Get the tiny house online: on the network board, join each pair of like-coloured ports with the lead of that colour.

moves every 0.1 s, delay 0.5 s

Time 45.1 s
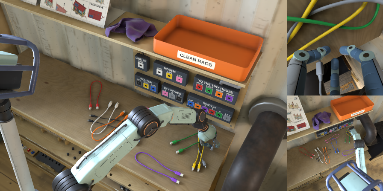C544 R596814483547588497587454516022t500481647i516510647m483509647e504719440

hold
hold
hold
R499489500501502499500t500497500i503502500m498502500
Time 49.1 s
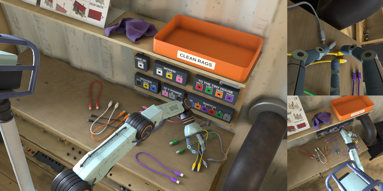C544 R578809467538554425429465439025t500479646i518510647m482510646e498746456

Rm496500502
Rm494500502
Rm493500503
Rm492500503
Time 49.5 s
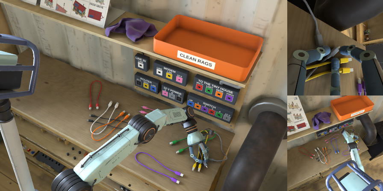C544 R581816460537554425429464439022t500480646i517510647m485510645e501746453

R501503498t500504500i495497500m499497502
R502504496500500500500t500505500m500497501
R502505495i495497500m501497501
R502505497t500505500i495497499m501496501
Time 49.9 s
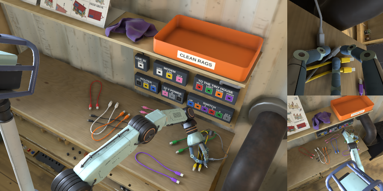C544 R581817460537554425429464439022t500480646i518510647m487510645e502747453

R501505498t500505500i495497499
Rt500503499i495497498m499496500
R501504499t500507496i491495495m504492496
Rt500511495i488493493m508489494
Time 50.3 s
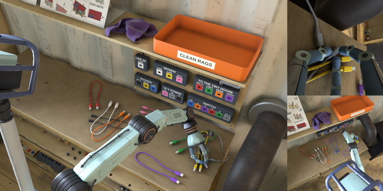C544 R582817459537555425429464439014t500484646i514508647m490509645e502747452

R501502499
R501499499t500506498i495498498m503492498
R500498499t500504498i497500499m501492498
Rm502492498
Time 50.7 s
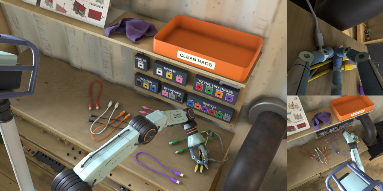C544 R582818459537555425429464439007t500487647i509505646m494509645e502747452

hold
hold
hold
R500499499
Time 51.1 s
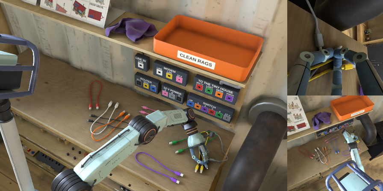C544 R582818459537555425429464439002t500489646i505501643m495510645e502747452

R501497498
R501495498
R502490496
R502483494
